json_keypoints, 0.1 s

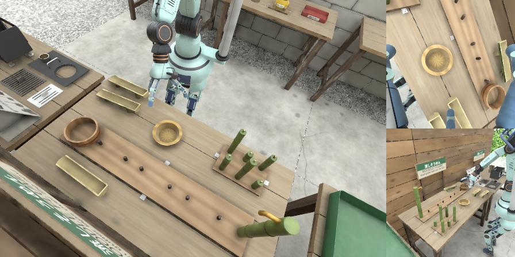R 432 68 279, 43 23 -87, 50 -86 2, 142, tips 0 -100 135, 87 50 134, -87 50 134. Base. Camera 902 317 891, -53 -10 -84, -36 93 11
{"arm": {"points": [379.8, 40.3, 383.6, 390.7, 137.6, 277.0, 472.4, -2.4, 280.8], "thumb": [0.0, -100.3, 134.6], "index": [87.1, 50.3, 134.4], "middle": [-87.2, 50.3, 134.4]}, "base": [0.0, 0.0, 0.000]}

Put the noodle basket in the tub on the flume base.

{"arm": {"points": [396.1, 53.8, 343.3, 394.4, 145.0, 230.8, 477.1, 5.6, 233.4], "thumb": [0.0, -100.7, 134.5], "index": [86.8, 50.7, 134.8], "middle": [-86.8, 50.7, 134.8]}}
